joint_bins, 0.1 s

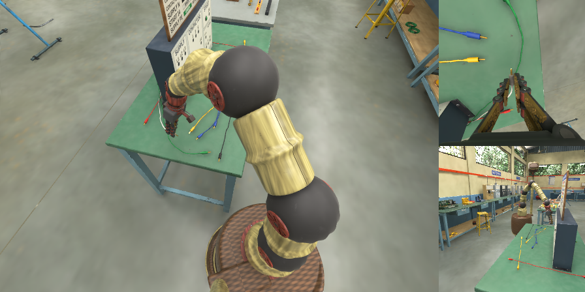R joints -16 12 33 87 20 40 -42, 607 233 74, 9 26 -96, -70 70 12, 12. Torso joints 170. Base. Head -17 58. Camera 43 174 787, 50 -15 -85, -29 -96 0

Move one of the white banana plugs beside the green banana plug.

136 123 131 132 130 136 92 11 128 128 128 128 128 128
